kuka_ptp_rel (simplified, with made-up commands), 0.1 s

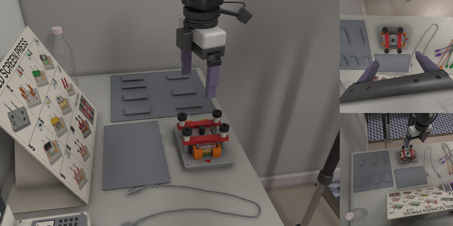R joints -82 109 88 124 73 81 110, 617 122 951, 0 0 -100, -48 88 0, 100. Torso joints 622. Base. Camera 619 706 1268, 8 -82 -57, -100 -10 0

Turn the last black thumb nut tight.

END
